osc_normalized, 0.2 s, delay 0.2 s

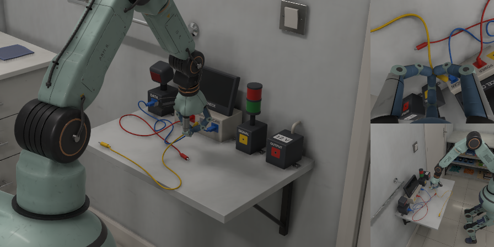R 528 -31 861, 24 5 -97, 95 18 25, 4, tips 0 -9 132, 10 6 134, -9 4 133. Base. Camera -916 -806 1666, 79 44 -43, 49 -87 1

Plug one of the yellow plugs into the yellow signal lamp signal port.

[0.059, -0.175, -0.084, 0.005, -0.047, -0.177, 0.99, 0.000, 0.000, 0.000, 0.000, 0.000, 0.000, 0.000, 0.000, 0.000, 0.000, 0.000, 0.000]
